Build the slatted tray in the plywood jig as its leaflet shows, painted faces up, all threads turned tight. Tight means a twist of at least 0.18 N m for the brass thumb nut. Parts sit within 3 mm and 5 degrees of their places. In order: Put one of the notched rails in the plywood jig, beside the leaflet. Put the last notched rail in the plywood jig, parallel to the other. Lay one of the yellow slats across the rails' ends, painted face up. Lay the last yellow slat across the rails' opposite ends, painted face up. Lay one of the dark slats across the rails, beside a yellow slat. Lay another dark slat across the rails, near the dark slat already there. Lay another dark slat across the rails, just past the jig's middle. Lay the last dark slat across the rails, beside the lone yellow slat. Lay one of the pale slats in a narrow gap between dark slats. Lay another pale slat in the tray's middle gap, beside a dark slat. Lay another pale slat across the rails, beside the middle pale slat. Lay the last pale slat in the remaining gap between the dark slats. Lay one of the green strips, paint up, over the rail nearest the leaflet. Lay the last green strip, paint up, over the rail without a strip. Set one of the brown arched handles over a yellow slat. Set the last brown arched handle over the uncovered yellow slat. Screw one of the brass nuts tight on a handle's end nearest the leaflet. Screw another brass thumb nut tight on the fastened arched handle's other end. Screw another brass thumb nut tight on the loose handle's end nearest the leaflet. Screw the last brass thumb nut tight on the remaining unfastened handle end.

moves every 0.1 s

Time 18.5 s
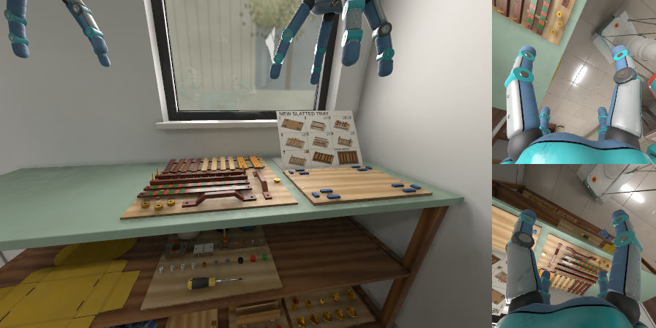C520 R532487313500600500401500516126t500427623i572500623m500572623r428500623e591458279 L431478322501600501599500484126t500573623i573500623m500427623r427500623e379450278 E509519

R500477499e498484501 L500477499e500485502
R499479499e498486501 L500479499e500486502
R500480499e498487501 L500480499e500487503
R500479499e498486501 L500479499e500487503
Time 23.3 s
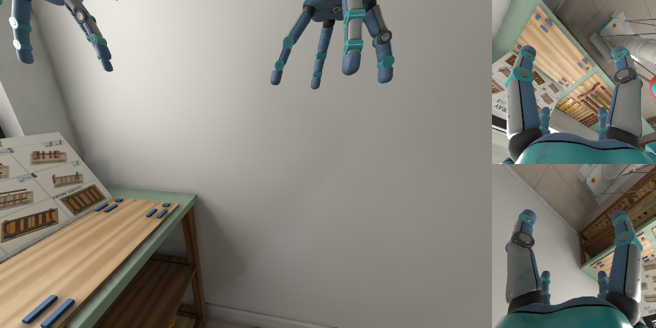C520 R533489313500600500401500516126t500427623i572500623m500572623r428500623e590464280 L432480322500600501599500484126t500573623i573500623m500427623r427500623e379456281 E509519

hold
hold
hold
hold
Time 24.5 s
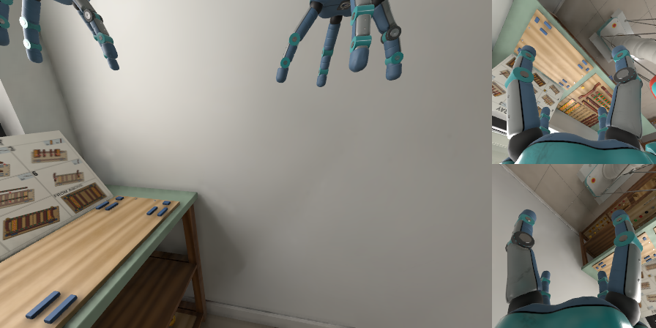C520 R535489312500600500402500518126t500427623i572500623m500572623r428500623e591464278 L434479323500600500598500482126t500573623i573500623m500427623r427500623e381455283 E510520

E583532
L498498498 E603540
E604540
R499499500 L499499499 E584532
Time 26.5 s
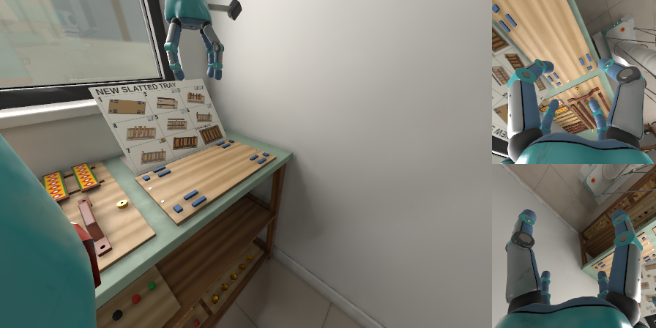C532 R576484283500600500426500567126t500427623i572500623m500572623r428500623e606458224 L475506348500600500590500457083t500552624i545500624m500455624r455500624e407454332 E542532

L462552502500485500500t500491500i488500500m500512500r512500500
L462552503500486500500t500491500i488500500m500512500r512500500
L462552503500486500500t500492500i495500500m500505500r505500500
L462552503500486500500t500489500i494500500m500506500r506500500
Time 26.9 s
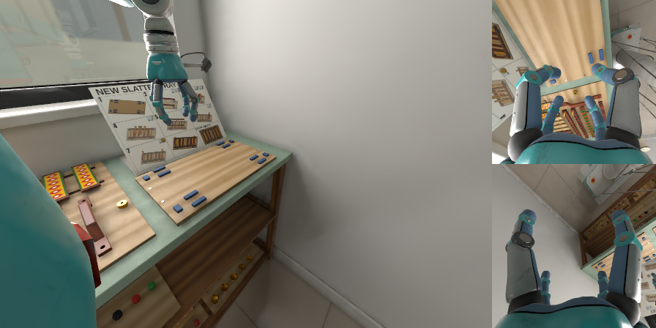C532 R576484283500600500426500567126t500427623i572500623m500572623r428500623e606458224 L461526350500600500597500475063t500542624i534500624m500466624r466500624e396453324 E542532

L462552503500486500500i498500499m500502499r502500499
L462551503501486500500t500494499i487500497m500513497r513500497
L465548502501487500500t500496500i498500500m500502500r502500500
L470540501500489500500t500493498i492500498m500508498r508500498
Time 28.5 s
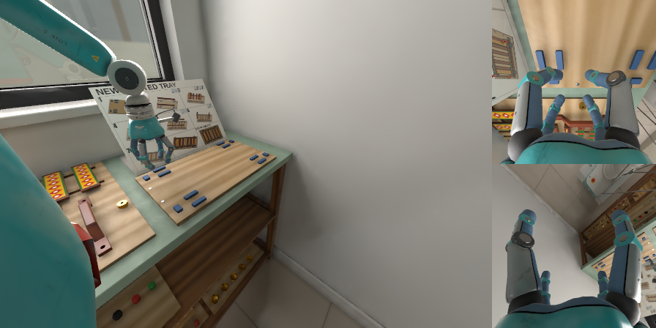C532 R576484283500600500426500567126t500427623i572500623m500572623r428500623e606458224 L438559352500600501600500506047t500530623i530500623m500470623r470500623e392458322 E542532

hold
B497500500
B489500500
B478500500
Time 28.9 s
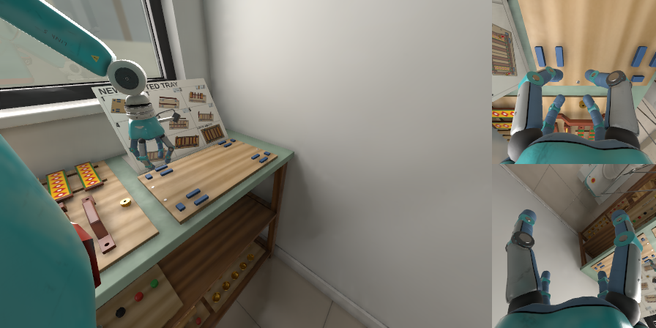C532 R576484283500600500426500567126t500427623i572500623m500572623r428500623e606458224 L438560352500600500600500506047t500530623i530500623m500470623r470500623e392458323 E542532

B466500498
B456501496
B447501496
B441501497
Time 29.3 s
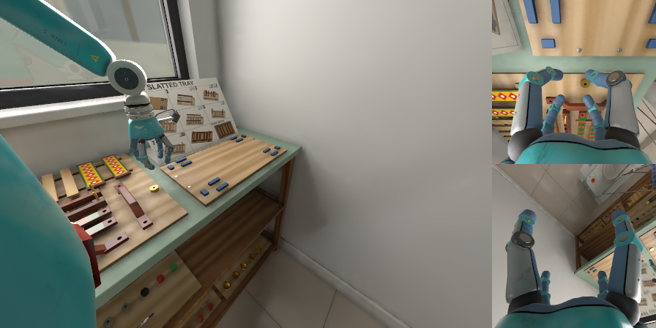C532 R576484283500600500426500567126t500427623i572500623m500572623r428500623e608458226 L438559352500600500600500506047t500530623i530500623m500470623r470500623e394458324 E542532

B436501498
B433501499
B434501499
B438501500
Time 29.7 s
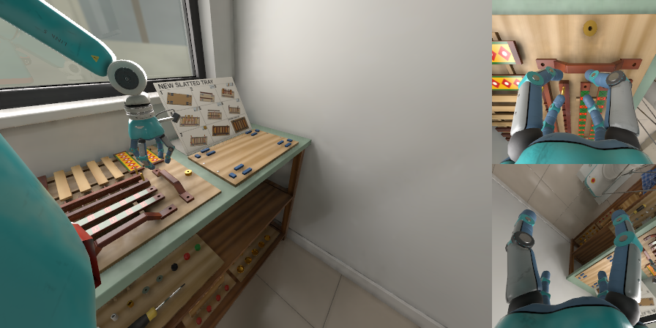C532 R576483283501600500426500567126t500427623i572500623m500572623r428500623e608459227 L438559352500600501600500506047t500530623i530500623m500470623r470500623e395458325 E542532

R501500501 B442501500
B449501500
B459501501
B470500502
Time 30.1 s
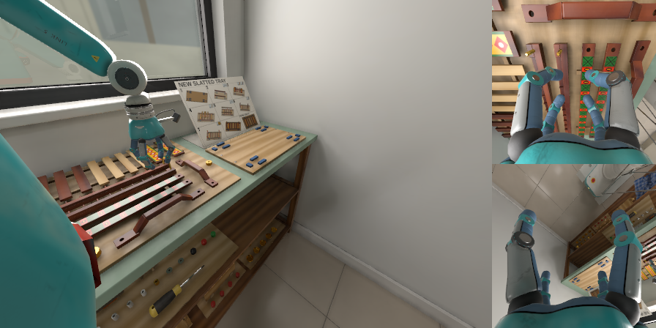C532 R576484283501600500426500567126t500427623i572500623m500572623r428500623e608459226 L438559352500600501600500506047t500530623i530500623m500470623r470500623e394458324 E542532

B482500502
hold
hold
hold
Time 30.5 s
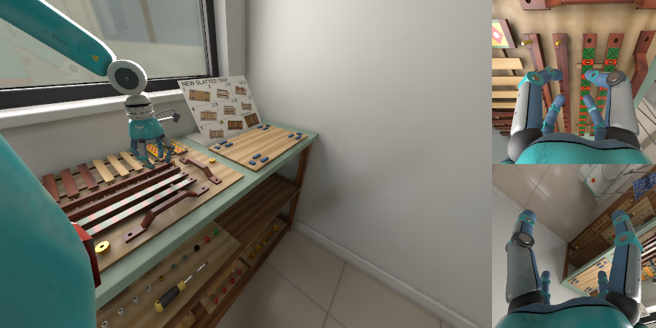C532 R576484283500600500426500567126t500427623i572500623m500572623r428500623e606458224 L438559352500600501600500506047t500530623i530500623m500470623r470500623e392458322 E542532

hold
hold
hold
hold
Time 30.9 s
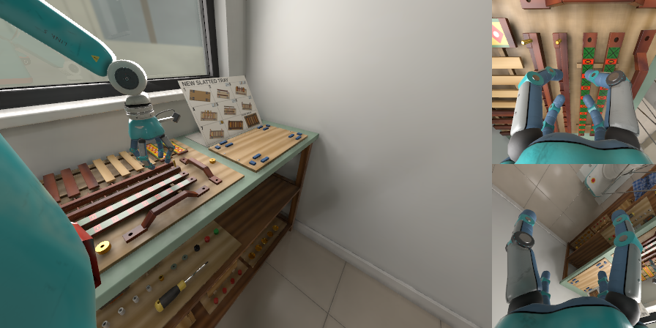C532 R576484283500600500426500567126t500427623i572500623m500572623r428500623e606458224 L438559352500600501600500506047t500530623i530500623m500470623r470500623e392458322 E542532

hold
hold
hold
L496499502
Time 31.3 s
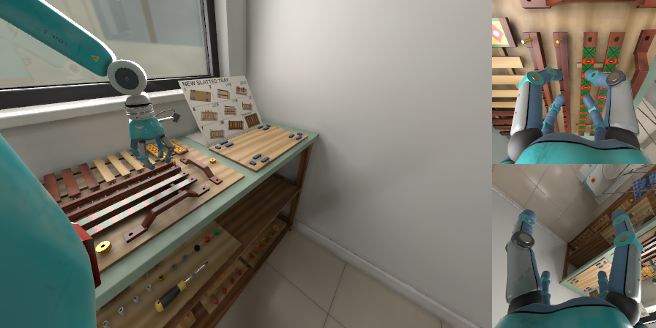C532 R576484283500600500426500567126t500427623i572500623m500572623r428500623e606459224 L438559352500600501600500506047t500530623i530500623m500470623r470500623e392458322 E542532

L492500506
L486504509
L483509509
L488511506
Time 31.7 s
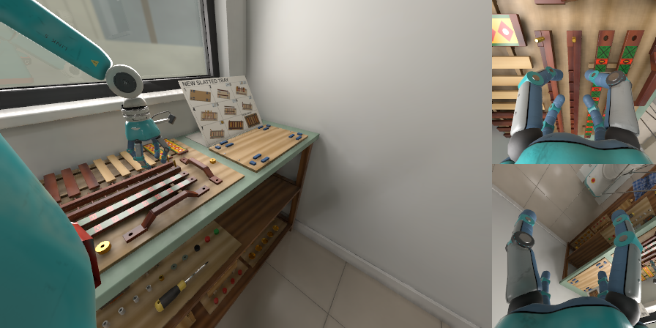C532 R576484283500600500426500567126t500427623i572500623m500572623r428500623e606459224 L433562356500600501600500506047t500530623i530500623m500470623r470500623e392459322 E542532

L495510502
hold
L500501499
hold
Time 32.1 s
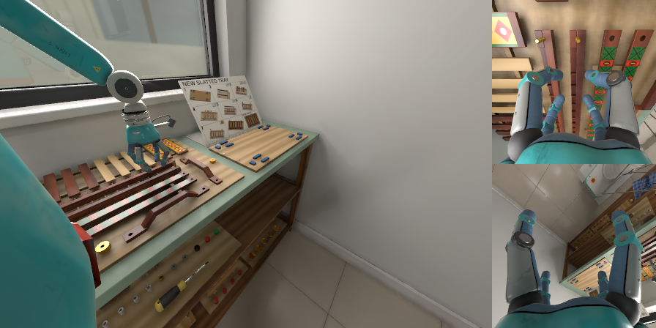C532 R576484283500600500426500567126t500427623i572500623m500572623r428500623e606459224 L432565356500600501600500506047t500530623i530500623m500470623r470500623e392460323 E542532

hold
hold
hold
L498499498499500500500
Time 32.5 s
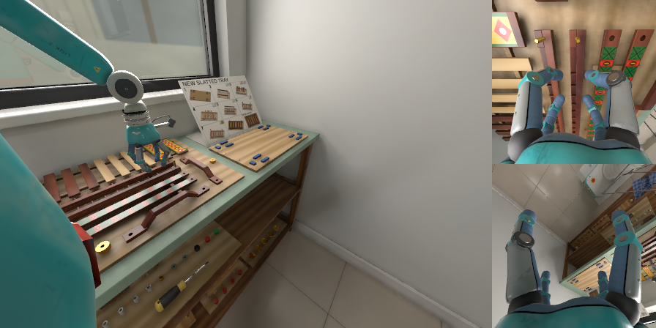C532 R576484283500600500426500567126t500427623i572500623m500572623r428500623e606459224 L432565356500600501600500506047t500530623i530500623m500470623r470500623e392461323 E542532

L496500495
L492501491
L489502486
L486503482
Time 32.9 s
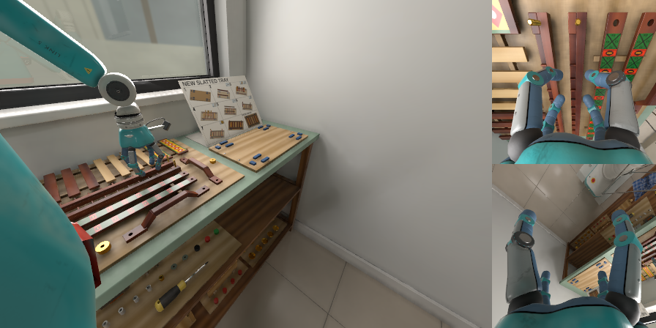C532 R576484283500600500426500567126t500427623i572500623m500572623r428500623e606459224 L428566352500600500600500506047t500530623i530500623m500470623r470500623e391459322 E542532

L483504478
L479506473
L477507471
L478506472
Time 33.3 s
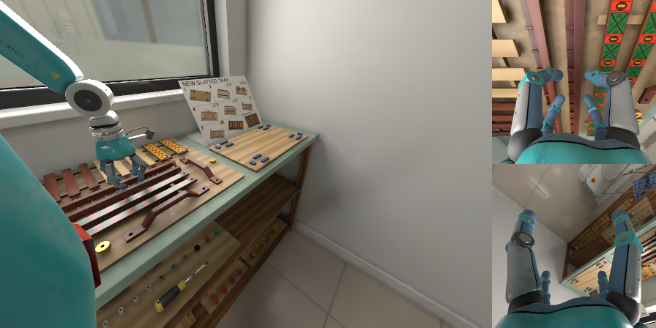C532 R576484283500600500426500567126t500427623i572500623m500572623r428500623e606458224 L421569342500600500600500506047t500530623i530500623m500470623r470500623e388455318 E542532

L481506476
L487510484
L493513492
L497511496
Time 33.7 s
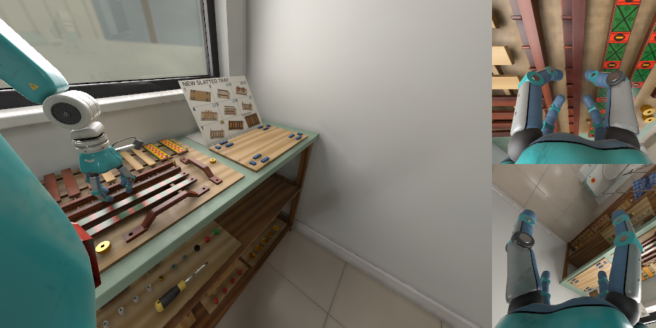C532 R576484283500600500426500567126t500427623i572500623m500572623r428500623e606459224 L415574335500600500600500506047t500530623i530500623m500470623r470500623e388455317 E542532

L499507499
hold
hold
L500499499
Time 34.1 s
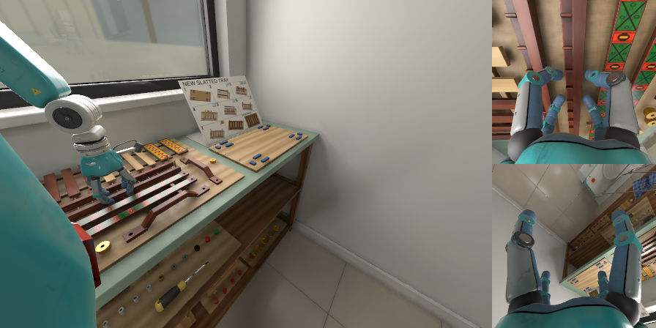C532 R576484283500600500426500567126t500427623i572500623m500572623r428500623e606459224 L415575335500600500600500506047t500530623i530500623m500470623r470500623e388457318 E542532

hold
hold
hold
L499500500
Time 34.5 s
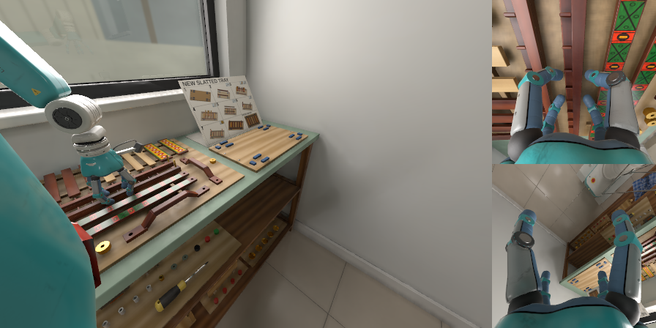C532 R576484283500600500426500567126t500427623i572500623m500572623r428500623e606459224 L415575335500600500600500506047t500530623i530500623m500470623r470500623e388457318 E542532

L499501500
L500501499
L500501499
L500501499
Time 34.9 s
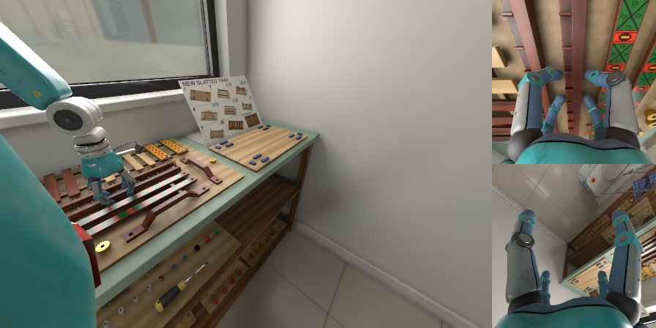C532 R576484283500600500426500567126t500427623i572500623m500572623r428500623e606459224 L415576335500600500600500506047t500530623i530500623m500470623r470500623e388458318 E542532

L500501500
L500501500
L499501500
L499501499
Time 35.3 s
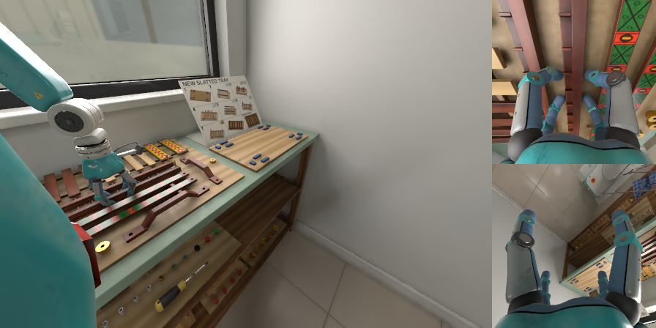C532 R576484283500600500426500567126t500427623i572500623m500572623r428500623e606459224 L415577335500600500600500506047t500530623i530500623m500470623r470500623e388459318 E542532

L500499500
hold
L499499500
hold
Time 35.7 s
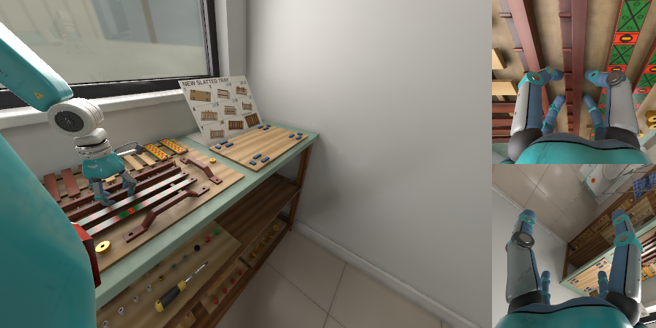C532 R576484283500600500426500567126t500427623i572500623m500572623r428500623e606459224 L415577335500600500600500506047t500530623i530500623m500470623r470500623e388458318 E542532

Li501500500
hold
Lt500498500i499500500m500502500r502500500
Lt500495500i496500500m500505500r505500500
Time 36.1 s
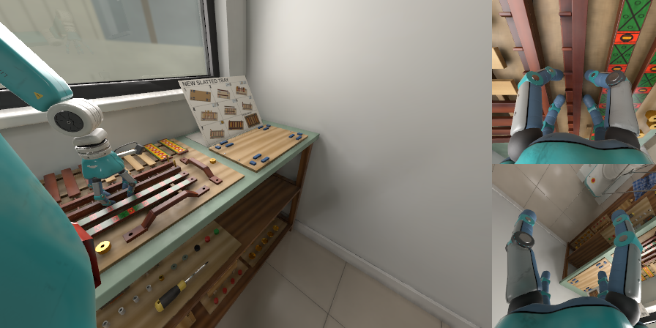C532 R576484283500600500426500567126t500427623i572500623m500572623r428500623e606459224 L415577335500600500600500506046t500529623i530500623m500470623r470500623e388458318 E542532

hold
Lt500495500i496500500m500505500r505500500
Lt500495500i496500500m500505500r505500500
Lt500495500i496500500m500502500r505500500
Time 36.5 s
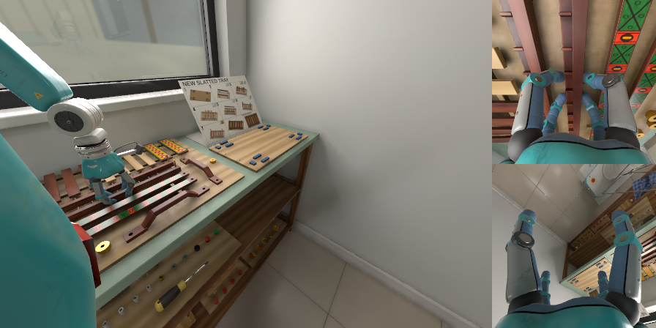C532 R576484283500600500426500567126t500427623i572500623m500572623r428500623e606459224 L415577335500600500600500506036t500524623i526500623m500475624r475500623e388458318 E542532

Lt500500499i495500500m500500499r501500500
Lt500495498i493500498m500509497r507500497
Lt500488495i484500493m500519492r517500492
Lt500482492i476500488m500526488r525500487
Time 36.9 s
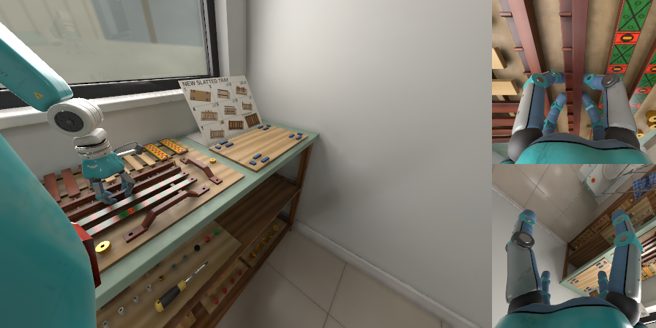C532 R576484283500600500426500567126t500427623i572500623m500572623r428500623e606459224 L415577335500600500600500506032t500522623i524500623m500477623r478500623e388458318 E542532

hold
L500495499i478500489
L500490499
L501479500500498499500
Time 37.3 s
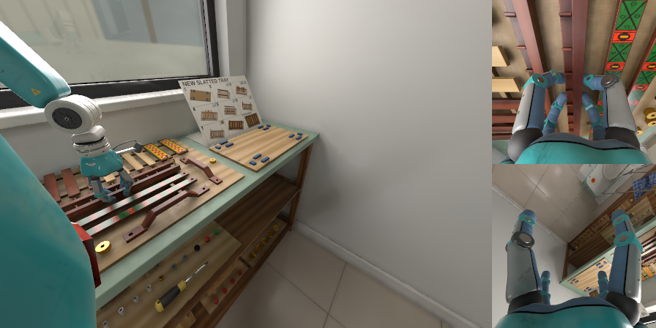C532 R576484283500600500426500567126t500427623i572500623m500572623r428500623e606458224 L415575335500600500600500506031t500522623i523500622m500477623r478500622e388457318 E542532

L502468499500495499500
L507464498501483500500
L514466496501468500500
L518475495500458500500
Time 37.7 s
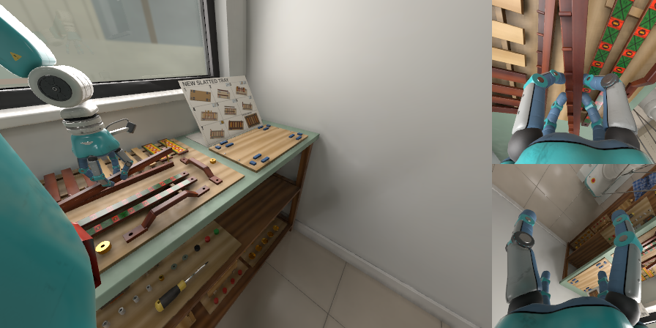C532 R576484283500600500426500567126t500427623i572500623m500572623r428500623e606459224 L419561334501600501592499539031t500522623i523500622m500477623r478500622e388446313 E542532

L519486495500453500500
L519494495500451500500
L518497496500451500500
L515498499500452501500
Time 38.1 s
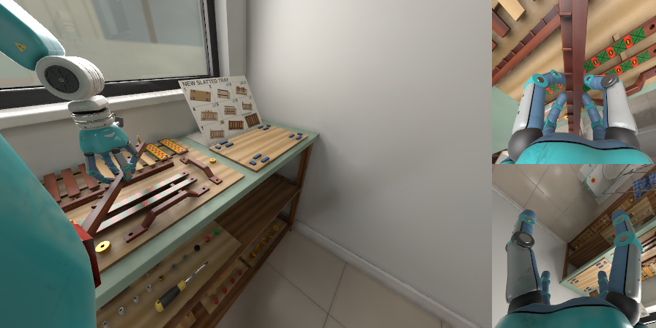C532 R576484283500600500426500567126t500427623i572500623m500572623r428500623e606458224 L427558332500600500545500590031t500522623i523500622m500477623r478500622e388446313 E542532

L514498502500452501500
L511499505500451500500
L508499508501451500500
L505499510501451500500
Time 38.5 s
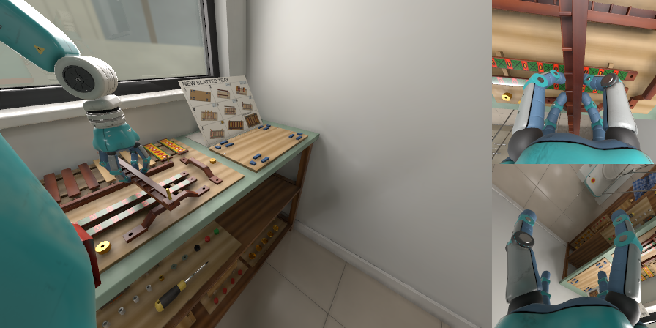C532 R576484283500600500426500567126t500427623i572500623m500572623r428500623e606459224 L431558335500600500475500597031t500522623i523500622m500477623r478500622e388449316 E542532

L504499512500451500500
L502499514500451500500
L500498516500452501500
L499498518501453501500
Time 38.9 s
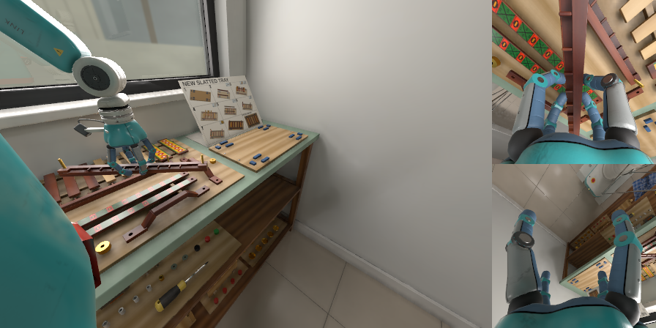C532 R576484283500600500426500567126t500427623i572500623m500572623r428500623e606459224 L432558341500600500417500556031t500522623i523500622m500477623r478500622e389452317 E542532

L499498518501455501500
L498499516501460500500
L498499513500467500500
L498498509500477500500
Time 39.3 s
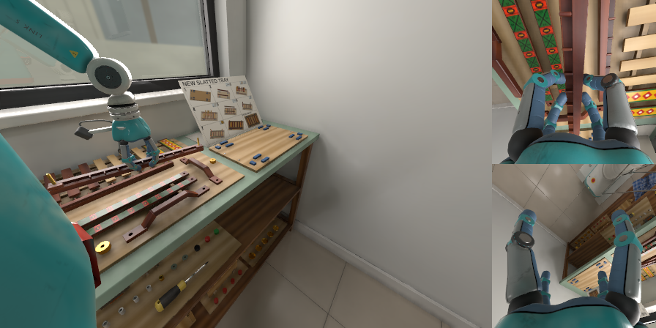C532 R576484283500600500426500567126t500427623i572500623m500572623r428500623e606459224 L431559348500600500400500505031t500522623i523500622m500477623r478500622e389454319 E542532

L499498505500486500500
L499498502501493500500
hold
L500499500500500500500
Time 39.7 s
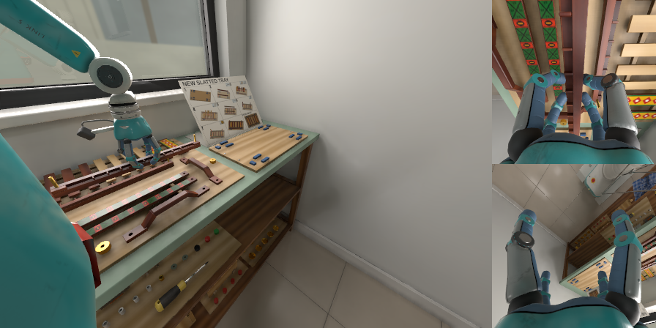C532 R576484283500600500426500567126t500427623i572500623m500572623r428500623e606459224 L431558349500600500400500495031t500522623i523500622m500477623r478500622e390454319 E542532

L500499499
hold
B503500500
B510500500
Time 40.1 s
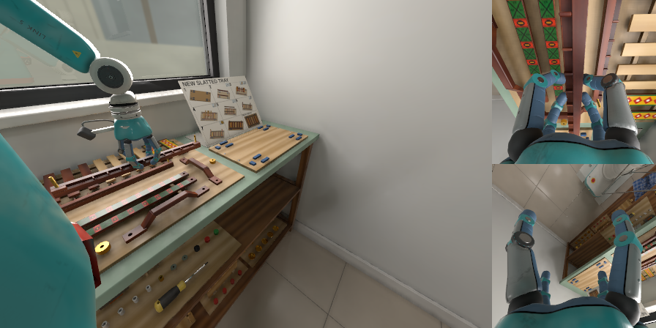C532 R576484283501600500426500567126t500427623i572500623m500572623r428500623e606459224 L431558349500600500400500495031t500522623i523500622m500477623r478500622e390454319 E542532

B520500500
B529500500
B538500500
B546500499
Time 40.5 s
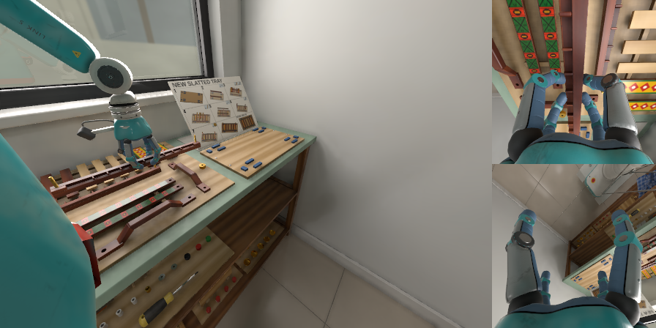C532 R576484283501600500426500567126t500427623i572500623m500572623r428500623e606459224 L431559349500600500400500495031t500522623i523500622m500477623r478500622e390454319 E542532

B553500499
B559500499
B564500499
B568500499
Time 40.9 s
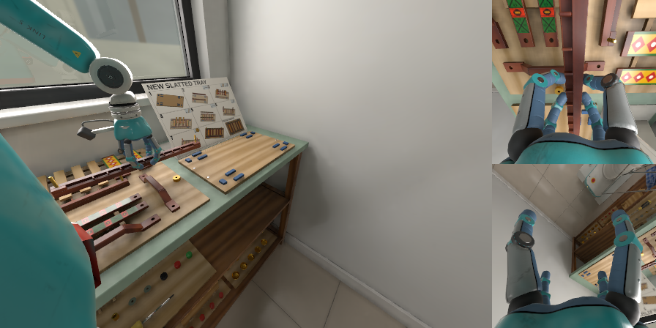C532 R576484283500600500426500567126t500427623i572500623m500572623r428500623e604459221 L431559349500600500400500496031t500522623i523500622m500477623r478500622e387454316 E542532

B570500499
B570500499
B569500500
B567500500
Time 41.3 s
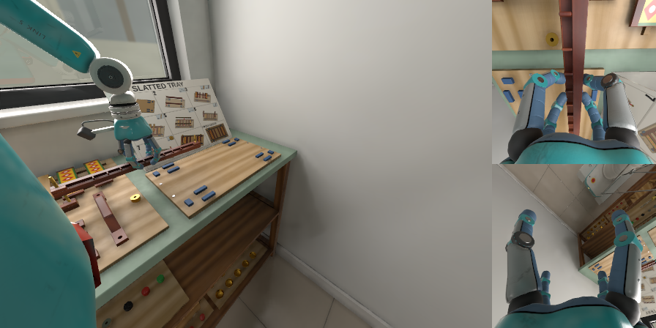C532 R576484283500600500426500567126t500427623i572500623m500572623r428500623e603458221 L431559349499600500400499495031t500522623i523500622m500477623r478500622e387454316 E542532

B563500500
B558500500
B552500500
B545500500
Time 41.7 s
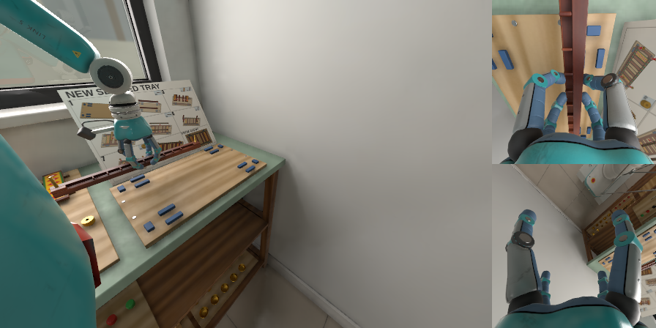C532 R576484283500600500426500567126t500427623i572500623m500572623r428500623e606458223 L431559349499600500400499495031t500522623i523500622m500477623r478500622e389454319 E542532

B537500500
B527500500
Lm499523489r522500489 B517500500
B508500500
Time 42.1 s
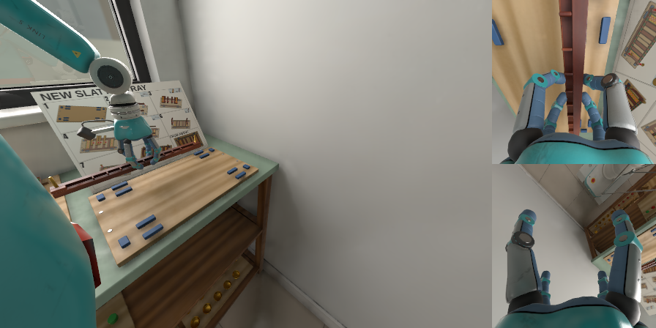C532 R576484283500600500426500567126t500427623i572500623m500572623r428500623e605458223 L431559349499600500400499495031t500522623i523500622m500477623r478500622e389454318 E542532

hold
L499498499
hold
hold
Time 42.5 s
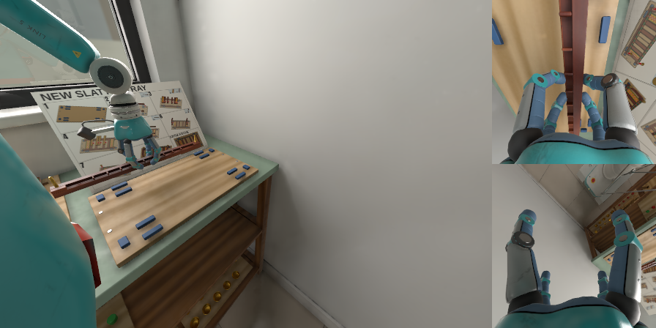C532 R576484283500600500426500567126t500427623i572500623m500572623r428500623e606458224 L431559349499600500400499495031t500522623i523500622m500477623r478500622e390454319 E542532

L502500501 B500500500
L504503501
L503510501
L501517500
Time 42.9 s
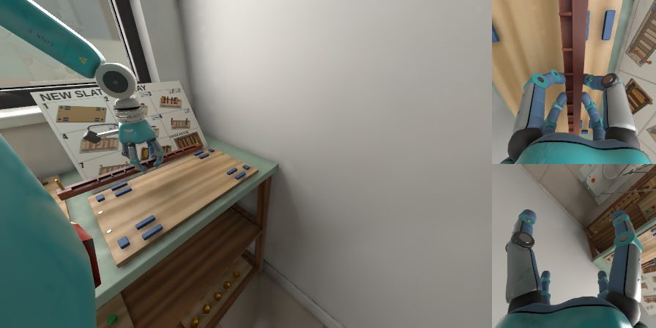C532 R576484283500600500426500567126t500427623i572500623m500572623r428500623e606458224 L433562350499600500400499496031t500522623i523500622m500477623r478500622e390457320 E542532

L499516499
L499511499
hold
Lm499523489
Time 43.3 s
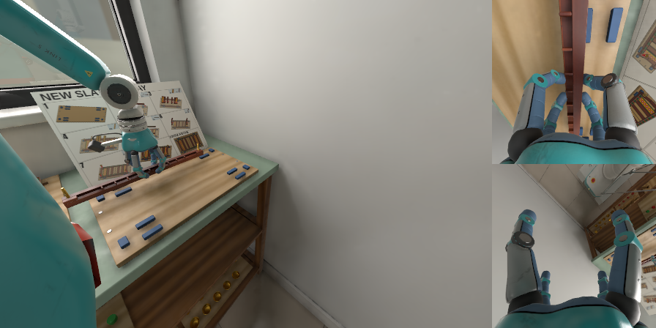C532 R576484283500600500426500567126t500427623i572500623m500572623r428500623e606459224 L433566349500600500400500495031t500522623i523500622m500477623r478500622e391461322 E542532

Li478500488m499523489
Lm499523489
L500499501m499523489
L501499507m499523489
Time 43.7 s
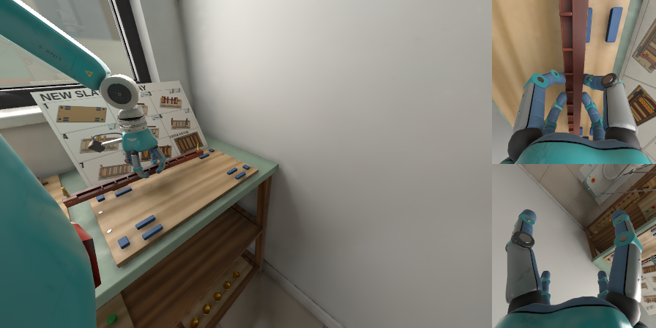C532 R576484283500600500426500567126t500427623i572500623m500572623r428500623e606458224 L433567350500600500400499495031t500522623i523500622m500477623r478500622e391461322 E542532

L503500514m499523489
L504503523500499500500m499523489
L506506529m499523489
L506509529m499523489
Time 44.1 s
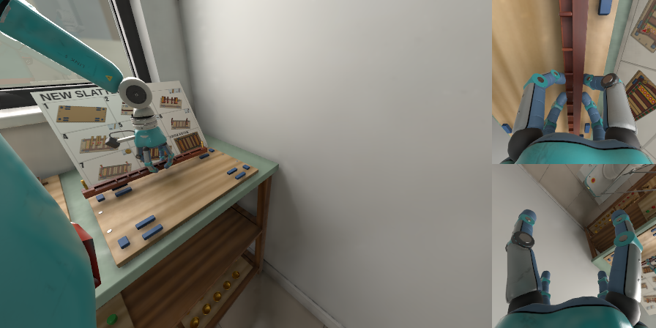C532 R576484283500600500426500567126t500427623i572500623m500572623r428500623e606459224 L435569360500600500400500495031t500522623i523500622m500477623r478500622e393466325 E542532

L505510525m499523489
L503508519m498523489
L502506512m498523489
L500504505m498523489
